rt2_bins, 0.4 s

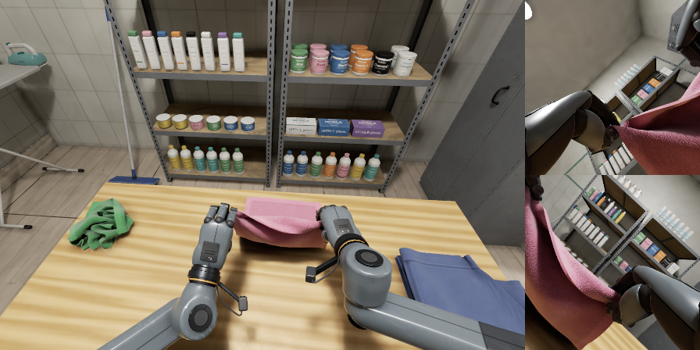R 517 -156 981, 49 -3 -87, 87 7 48, 0, tips 19 45 120, 25 62 125, 6 61 125, -13 53 121. L 515 81 1029, 94 -7 -33, -31 17 -93, 0, tips 14 -45 121, 24 -58 125, 6 -55 124, -13 -51 121. Base. Head 0 42. Camera 134 0 1507, 74 0 -67, 0 -100 0

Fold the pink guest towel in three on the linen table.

0 92 131 102 128 133 128 255 128 128 128 128 128 128 128 128 128 128 128 128 90 131 103 128 132 128 255 128 128 128 128 128 128 128 128 128 128 128 128 128 128 128 128 128
